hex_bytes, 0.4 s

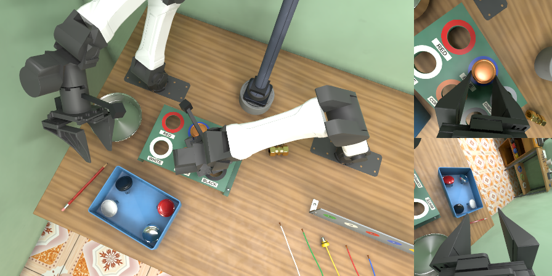R -234 715 193, 1 66 -75, -47 -66 -59, 60. L -15 885 288, -12 93 36, 93 -2 37, 46. Camera 950, 0 95 30, 100 0 0

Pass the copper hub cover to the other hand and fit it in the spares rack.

8008008008008008003278088207FE7E58307FE2F7
